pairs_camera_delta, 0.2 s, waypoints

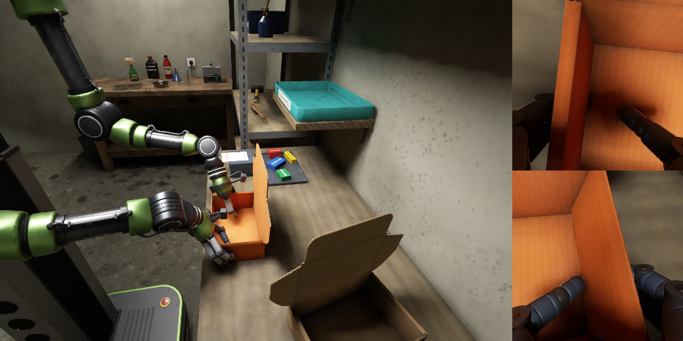R -82 235 681, 56 75 35, 3 40 -92, 28, tips 0 -22 144, 12 24 146, -12 24 146. L -80 134 847, 27 73 62, 16 60 -78, 44, tips 0 31 145, 12 -30 147, -12 -30 147. Base. Camera 599, 1 -84 -55

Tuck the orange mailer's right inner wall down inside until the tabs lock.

R: position x=+1 y=+5 z=-1 rotation rx=+3.5 ry=-1.9 rz=-0.6 grip=-17 thumb thumb_x=+0 thumb_y=+8 thumb_z=-3 index index_x=+0 index_y=-15 index_z=-5 middle middle_x=+0 middle_y=-14 middle_z=-4 | L: position x=-1 y=+6 z=+3 rotation rx=+0.5 ry=-0.2 rz=+0.5 grip=+9 thumb thumb_x=+0 thumb_y=+11 thumb_z=+1 index index_x=+0 index_y=+2 index_z=-1 middle middle_x=+0 middle_y=+3 middle_z=-1 | base forward=+0 left=+0 turn_left=+0.0
